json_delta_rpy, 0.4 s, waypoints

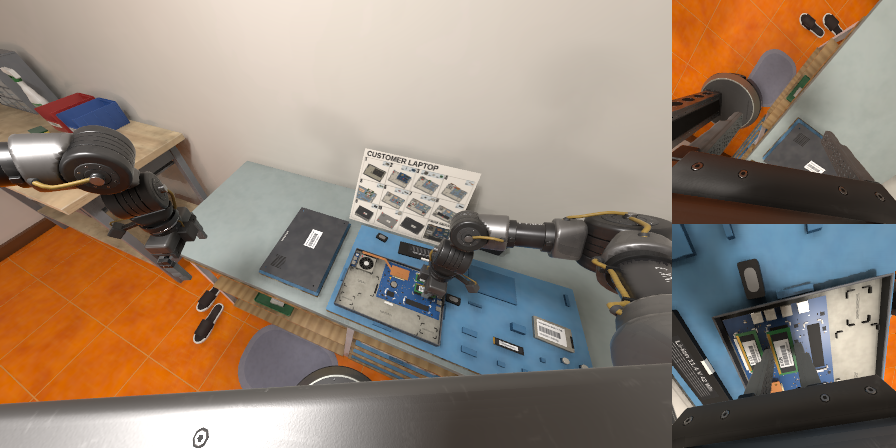R 398 -314 885, 0 1 -100, -91 42 1, 29. L 440 339 1090, 0 0 -100, 100 0 0, 110. Base. Camera 126 -10 1583, 62 -3 -78, -5 -100 0

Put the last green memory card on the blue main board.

{"right": {"position": {"x": -0.2, "y": -0.4, "z": -8.0}, "rotation": {"roll": -0.1, "pitch": -0.5, "yaw": 0.0}, "grip": 0.18}, "left": {"position": {"x": -0.1, "y": 0.2, "z": 0.0}}}
